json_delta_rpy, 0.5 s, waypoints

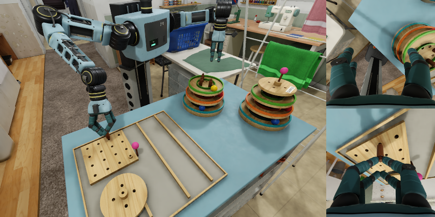R 263 -549 90, 27 -30 -92, 74 67 0, 4, tips 18 -11 130, 19 10 130, -19 5 129, -19 -7 128. L 425 135 223, 0 0 -100, 41 -91 0, 112, tips 19 66 131, 19 -66 131, -19 -66 131, -19 66 131. Base. Camera 728 -740 555, -48 61 -63, 80 60 -3

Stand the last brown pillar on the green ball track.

{"right": {"position": {"x": 65.6, "y": 62.5, "z": 59.6}, "rotation": {"roll": -0.1, "pitch": -0.2, "yaw": 10.2}, "grip": 0.00, "thumb": {"thumb_x": 0.0, "thumb_y": 7.5, "thumb_z": -2.7}, "index": {"index_x": 0.0, "index_y": -13.0, "index_z": -5.5}, "middle": {"middle_x": 0.0, "middle_y": -8.3, "middle_z": -3.6}, "ring": {"ring_x": 0.0, "ring_y": 7.9, "ring_z": -3.3}}, "left": {"position": {"x": -0.2, "y": 0.4, "z": 0.1}}}
